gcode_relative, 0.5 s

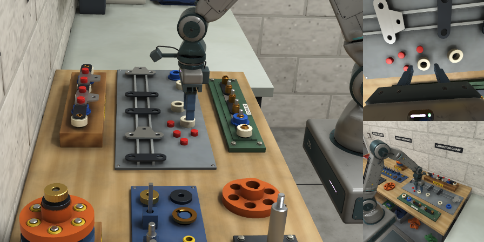R 481 -117 43, -1 0 -100, 0 -100 0, 54. Base. Camera 643 1260 698, -9 -89 -44, -100 8 5

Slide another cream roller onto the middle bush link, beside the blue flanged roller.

G91 G1 X2.8 Y-0.7 Z-0.5
